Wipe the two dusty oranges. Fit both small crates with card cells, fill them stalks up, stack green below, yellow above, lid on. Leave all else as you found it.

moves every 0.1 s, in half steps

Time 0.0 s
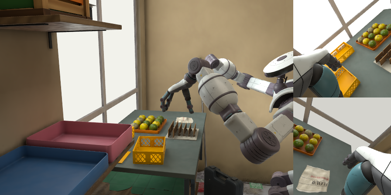C511 R587585756499600500412499548119t521486652i530630654m506630655e698577804 L537581594501600500588500453119t521514652i530370654m506370654e610600510

hold
R500496500 L500496500
R502486498e490510496 L502486500e500492502
R502474498e484512491 L502474498e500480502
R502462498e486502489 L502462498e502470502
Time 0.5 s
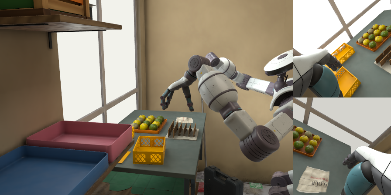C511 R587582756499600500412499548119t521486652i530630654m506630655e696578803 L537578594501600500588500453119t521514652i530370654m506370654e609598510

R502456500e488490488 L502456500e500466506
R500444500e489480486 L500446500e498460508
R500440500502500500500e487476485 L500440500500500502500e494458512
R500446500e490474488 L500446500e496460510
R498454500e494472490 L500454500e498462506
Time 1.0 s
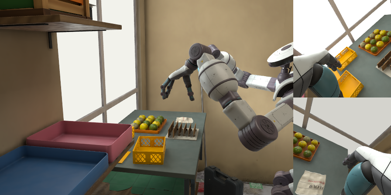C511 R587567756499600500412499548119t521486652i530630654m506630655e693573800 L538564594500600500588500453119t521514652i530370654m506370654e608588513

R498462500500500500500e496474490 L498462500e500464504
R500458500e496472490 L498460500e500462504
R500456500e496472490 L500456500e500460506
R500456500e496470490 L502454500e500458506
R500456500e496468490 L500454502e500458506
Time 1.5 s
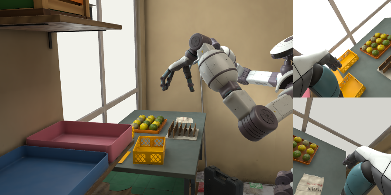C511 R587556756499600500412499548119t521486652i530630654m506630655e692565797 L538552594500600500588500453119t521514652i530370654m506370654e608578514

R500452500e494466490 L500452502e498458506
R498456500e494468490 L500456500e500460504
R498454500e494468490 L500454500e500458504
R500454500e494468490 L498454500e500458504
R500452500e494468490 L500452500e498458506
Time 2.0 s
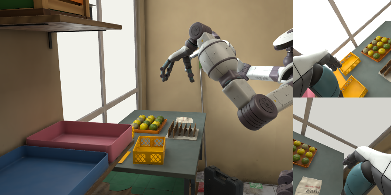C511 R587544756499600500412499548119t521486652i530630654m506630655e690557794 L537540594500600500588500453119t521514652i530370654m506370654e608567516

R500456500e494470490 L500456500e498460506
R498458500e492472490 L500458500e500460506
R498458500e492474488 L498460500e500460504
R500464500e492478488 L498464500e502462502
R500474502e496486488 L500472500500500498500e506466500
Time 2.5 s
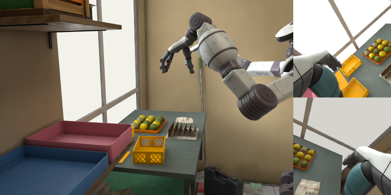C511 R587534756499600500412499548119t521486652i530630654m506630655e688550791 L537530594500600500588500453119t521514652i530370654m506370654e607557517

Re494500488 L500486502e504478500
R498498502 L498496502e502492500
Le498504502
R498498500500500500500
R500494498
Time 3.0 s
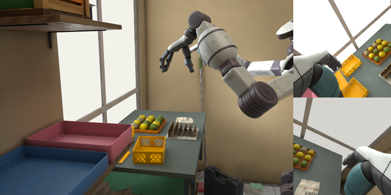C511 R586534756499600500412499548119t521486652i530630654m506630655e688551790 L537529594501600500588499453119t521514652i530370654m506370654e608554517

hold
B500501499
B499505493
B499512482
B498520471
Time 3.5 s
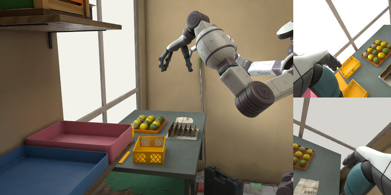C511 R590533758499600500414499551119t521486652i530630654m506630655e690550789 L535529598501600500587500450119t521514652i530370654m506370654e605554518

B498527462
L498502496 B498532455
B498534452
B498534452
B498532455
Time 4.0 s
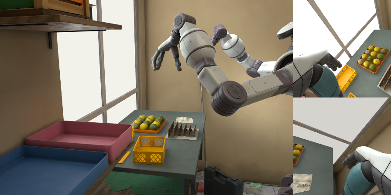C511 R603533765499600500422499563119t521486652i530630654m506630655e708550781 L526529614501600500579499438119t521514652i530370654m506370654e582554526

B498528460
B498522468
B499514478
B499506490
hold
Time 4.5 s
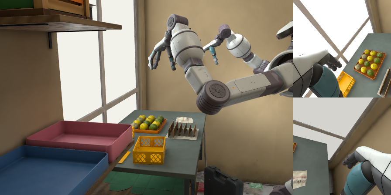C511 R612533769499600500429499570119t521486652i530630654m506630655e719550774 L521529627501600500572499431119t521514652i530370654m506370654e567554533

hold
hold
hold
hold
Le502492492
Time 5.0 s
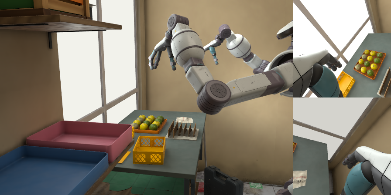C511 R613533769499600500429499570119t521486652i530630654m506630655e719550774 L521529627501600500572499431119t521514652i530370654m506370654e568554533

Le507478478
Le511464466
L502498500e511462468
Le511466470
hold
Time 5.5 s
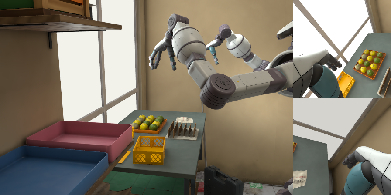C511 R613533769499600500429499570119t521486652i530630654m506630655e719550774 L521529627501600500572499431119t521514652i530370654m506370654e570547527

hold
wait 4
Li501500500
Li502500500m501500500
Li503500500m502500500
Lm503500500
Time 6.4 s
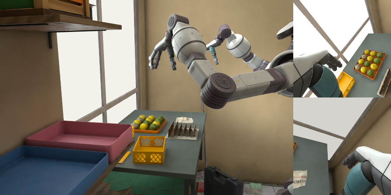C511 R613533769499600500429499570119t521486652i530630654m506630655e719550774 L521529627501600500572499431119t521514652i532371654m507370654e570546526

Li502500500
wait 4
Ri501500500
Ri502500500m501500500
Ri503500500m502500500
Rm503500500
hold
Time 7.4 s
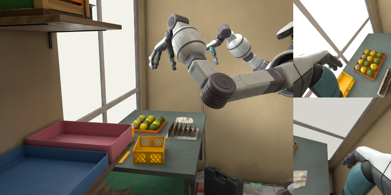C511 R613533769499600500429499570119t521486652i532629654m507630655e719550774 L521529627501600500572499431119t521514652i534371654m509370654e570546526

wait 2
Ri501500500
R496508498500498500500t500502501i501495501m500498500e504496500 L496506504t500498501i500505501m500502500
R482528491500494500500t500505501i500491501m500494500e516490505 L487522516500502500500t500495501i500509501m500506500
R467550485500488500500t500509501i500489500m500491500e510502502 L477544531500504500500t500491501i500511500m500509500
R451574478500482500500t500511501i500490500m500489500e494528496 L464566549500506500500t500489501i500510500m500511500
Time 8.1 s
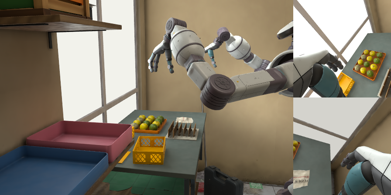C511 R608540767499600501425499566108t521492653i533618655m509623654e721550775 L518535631501600500571499430108t522508653i534382655m509377654e570548527

R439588474498478500500t500511501i500490500m500489500e484546489 L456574558500506500500t500488501i500510500m500511500
R435594472498476500500i500490500m500489500 L454578560500506500500i500510500m500511500
R437592472500476502500i500489500m500489500 L454580560500506502500i500511500m500511500
R441590472500476502500t500501498i500489500m500489500 L456580558500506502500t500499498i500511500m500511500
R441590470500476502500t500505499i500489500m500489500 L458578558502506502500t500496499i500505500m500511500
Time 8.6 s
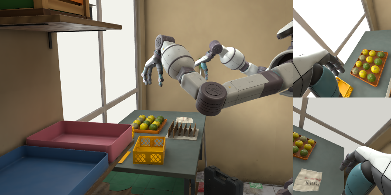C511 R594561760500600500414500550083t522502654i533603655m509607654e715562771 L507553645501600499567499426082t522497654i534397655m509393654e566557538

R439592472500478500500t500508499i500489500m500489500e469558475 L456578560502508502500t500492499i500505500m500505500
R437594470500478500500t500510500i500495500m500489500 L454580560500508502500t500490500i500503500m500505500
R437594470500476502500t500511500i500495500m500495500 L456580560500506500500t500489500i500503500m500504500
R439590472500476502500t500511500m500495500 L456580560502506502500t500498500m500502500
R441590472500478502500t500511500 L456578560502506502500
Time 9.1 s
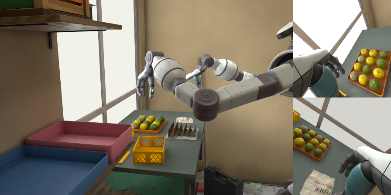C511 R578585753500600500405500531056t522517653i533592655m509594655e707575764 L496574660501600500562499422063t522485653i533402655m509402654e564566551

R441590472500478502500t500501500i500498500 L456578558500506502500t500499500m500501500
R447598476500478502500t500499500i500499500 L456578558500506502500t500499500m500501500
R459598482500482502500t500501500e485536477 L454580560502506502500t500494500i500503500m500503500
R474594489t500501500 L456580562502506502500t500498500i500501500m501500500
R488580496t500506500i500498500m500497500 L456578560500506502500t500498500m500501500
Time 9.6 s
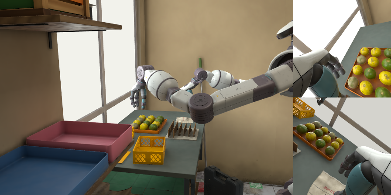C511 R566611747500600500401500516050t522521653i533591655m509592655e701584758 L483596677501600500557499418059t522483653i533403655m509403654e563574568

R498564498t500502500i500501500m500499500 L458576558500508502500t500499500i500499500m500499500e499516568
R500544500t500502500i500499500 L460574555e500512564
R500522500t500502500i500501500m500501500 L466572543502504504500
L477568527
L487554514502502502500
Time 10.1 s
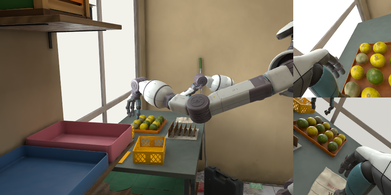C511 R565619747500600500401500516046t522525653i533591655m509591655e703590756 L475615688500600500554499416059t522482653i534403655m509402654e563578583

L496538504
L498518500
hold
L500498500
hold
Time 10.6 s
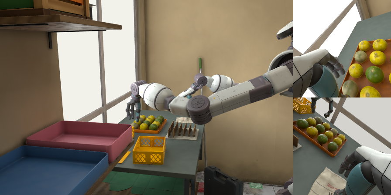C511 R565619747500600500401500516046t522525653i533591655m509591655e703589756 L475618688500600500553500415059t522482653i534403655m509402654e564580584

R500508500 L500506500
R500530500 L498520502
R498554500 L498536502
R498566502 L498546502
R498562502 L500546500
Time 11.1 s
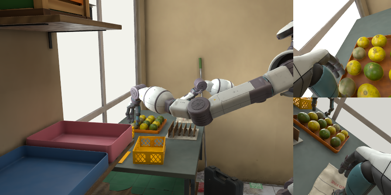C511 R565628747500600500401500516046t522525653i533591655m509591655e703594754 L475625688500600500553500415059t522482653i534403655m509402654e565583585

R500550500e504514492 L500538500
R500538498500498500500 L500526500500500502500
R500518502 L500512502
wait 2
Rm501501500
Rt499502500i500498500m500498500 Lt500497500i500502500m500502500
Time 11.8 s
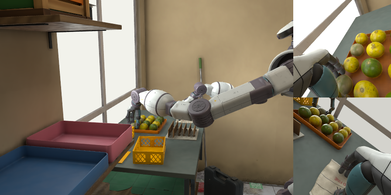C511 R565635747500600500401500515046t522525653i533591655m509591654e704596753 L475630689499600500553500415059t522482653i534403655m509402654e566585586

Rt499505500i500495500m500495500 Lt500495500i500505500m500505500
hold
Rt500505500i500495500m500495500 Lt500495500i500505500m500505500
Rt500505500i500495500m500495500 Lt500496500i500505500m500505500
R500508500t500506500i500495500m500495500 Lt500501500i500501500m500505500
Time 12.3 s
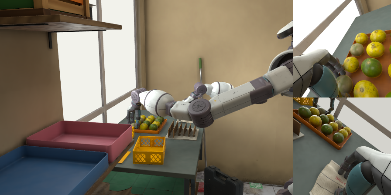C511 R565635747500600500401500515037t521528654i533585655m509584654e704596753 L475630689499600500553501415049t522478653i534408655m509409655e566585585

Rt500506500i500495500m500495500 Lt500498500i500501500m500501500
Rt500507499i500495500m500495500 Lt500493499i500503499m500501499
Rt500508499i500495500m500495500 Lt501487498i500505499m500503498
Ri500495500m500495500 Lm500504498
Rt500505500i500494500m500495500 Lt501488498i499507499m500506499
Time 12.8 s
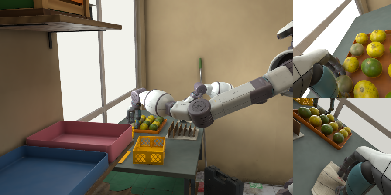C511 R565635747500600500401500515022t521535653i534579655m509576654e704596753 L475631689499600500553501415046t522476653i534409654m509409654e566585585

Rt500504500i500494500m500495500 L500500500
Rt500505500i500494500m500495500
Rt500506500i500494500m500495500
Rt500506500i500494500m500495500
Rt500507500i500493500m500495500
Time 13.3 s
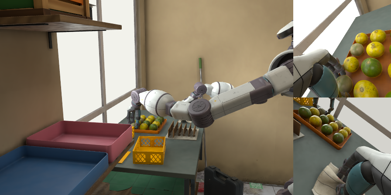C511 R565635747500600500401500515010t521539654i534570655m509569655e704596753 L475630688499600500553501415045t522476653i534410654m509410654e566585585

Rt500508499i500493499m500495500
Rt500509499i500493499m500495500
Rt500509499i500494499m500495500
Rt500509499m500496500
Rt500509499
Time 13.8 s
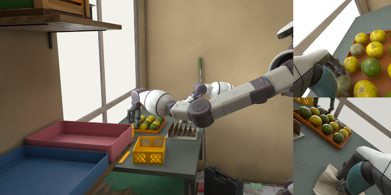C511 R565635747500600500401500515000t521545654i534561655m509562655e704595753 L475630688499600500553501415045t522476653i534410654m509410654e566585585

Rt500509499
Rt501509497i499497499m500497498
Rt501514496i498495498m499494497
Rt502518494i497493497m499492496
hold
L498494500
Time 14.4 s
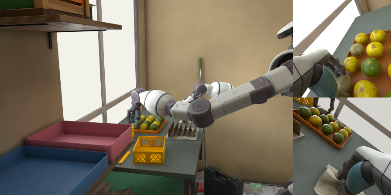C511 R565635747500600500401500515000t521546655i534561655m509562655e704595753 L475630688499600500553501415045t522476653i534410654m509410654e566585585

L498470500
L500440502500498498500
L506414506506498492500
L518408513511496484500
L541424524515496479500e492484494
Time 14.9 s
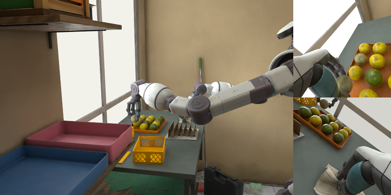C511 R565635747500600500401500515000t521546655i533561655m509562655e704595753 L477615690504600504555501416045t522476653i534410654m509410654e564580585

L565446538517496477500e500502488
L580470545517496477500e508520488
R500500502 L588482549517496477500e512528490
R500478502 L590490551517496477500e514532493
R500448502 L590490551517496479500e514534495
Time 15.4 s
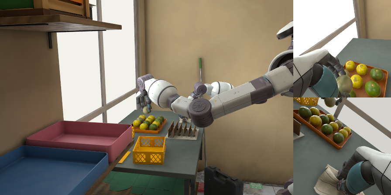C511 R565634747500600500401500515000t521546654i533562655m509562655e704595753 L497606702523595519559503419045t522476653i534410654m509410654e566584582

R498418500 L592488552517496479500e516534497
R500410498500502500500 L592486550517496479500
R500406500498504500500 L590488549517496479500
R502410502494508502500 L590490551517496479500
R506408506488514506500e501470516 L590490553517496479500
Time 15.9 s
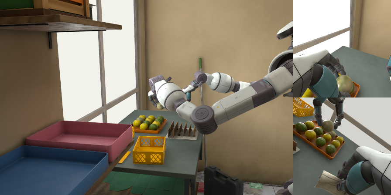C511 R565611747499600498402499518000t521546654i533562655m509562655e701587757 L521602716538586534562504422045t522476653i534410654m509410654e570594582

R514410511482518509500e513478517 L592488552519496477500
R525408519478522511500e525484519 L594488552517496479500
R539414525476524511500 L592488550517496479500
R557422536476526511500 L592488552517496479500
R568432543478526511500 L592490552517496479500
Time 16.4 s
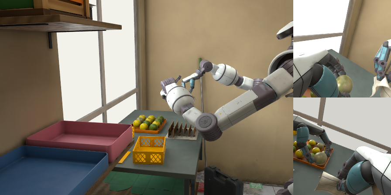C511 R573589752488597481407495537000t521546654i533562655m509562655e709583762 L546598730551571548566503425045t522476653i534410654m509410654e577604586

R576438547478524511500 L592490554517496479500
R582446549478524509500 L592490552517496479500e533542521
R586448551478524509500 L592490552519496479500
R586448551478524511500e585500517 L592490550517496479500
R584450549478522511500e583498515 L592490552517496479500
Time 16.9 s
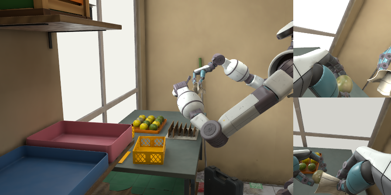C511 R591575762474591468417496556000t521546654i533562655m509562655e730585767 L567595742559555559569502428045t522476653i534410654m509410654e586616592

R576460543478522509500e578502509 L588490549517496481500
R557488528480520507500 L580494545515498483500
R530516507484516507500 L567492539513498484500
R500542488 L551494528510498488500
R483550477 L533498519506498492500
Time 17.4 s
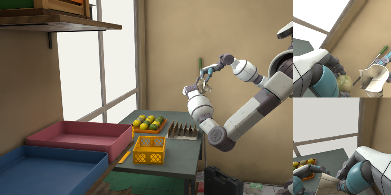C511 R604572769460582459428500570000t521546654i533562655m509562655e744589766 L589592755565537567571500430045t522476653i534410654m509410654e597625600

R477546477 L516498509
R483534483 L504500502502500498500
R492518490 L500500500
R498506496
hold
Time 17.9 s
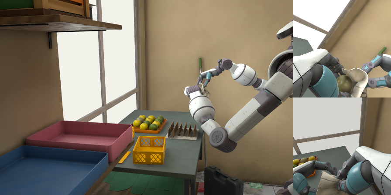C511 R601579765460582459428500570000t521546654i533562655m509562655e743593764 L591592756566534567572500430045t521476653i534410654m509410654e599627601

hold
hold
hold
hold
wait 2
R496506500
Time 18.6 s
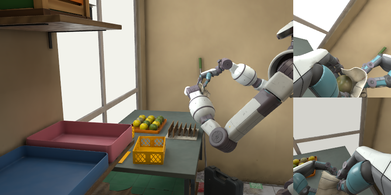C511 R601579765460582459428500570000t521546654i533562655m509562655e742593764 L591592756566534567572500430045t521476653i534410654m509410654e599627601

R490514498
R486520493
R490514494
R492506500
R490500508t502516495i499494498m499493496
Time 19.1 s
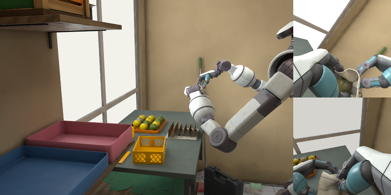C511 R598582765460582459428500570000t521546654i534562655m509562655e741594764 L591592756566534567572500430045t521476653i533410654m509410654e599627601

R490494498t501512496i499495498m499495497
R493488482t501511497i499496499m499495498
R505496480
R520508493t501512497m500495498
R524520513t501513496i498495498m500494497
